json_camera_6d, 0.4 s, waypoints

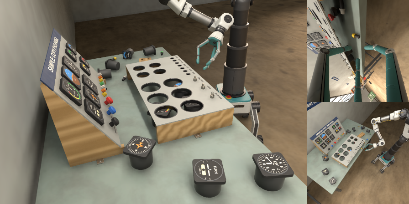R 265 -199 1278, -46 86 -24, 88 46 -4, 49, tips 0 -30 200, 28 16 199, -27 16 200. Base. Camera 1392, -8 -85 -53
{"arm": {"position": [0.265, -0.199, 1.278], "rotation": [-0.073, 0.230, 0.970, 0.885, 0.464, -0.043], "gripper": 0.049, "thumb": [0.000, -0.030, 0.200], "index": [0.028, 0.016, 0.199], "middle": [-0.027, 0.016, 0.200]}, "base": [0.000, 0.000, 0.000]}

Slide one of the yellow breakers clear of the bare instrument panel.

{"arm": {"position": [0.270, -0.191, 1.288], "rotation": [-0.245, -0.194, 0.950, 0.729, 0.609, 0.312], "gripper": 0.020, "thumb": [0.000, -0.017, 0.200], "index": [0.012, 0.007, 0.199], "middle": [-0.014, 0.007, 0.200]}, "base": [0.000, 0.000, 0.000]}
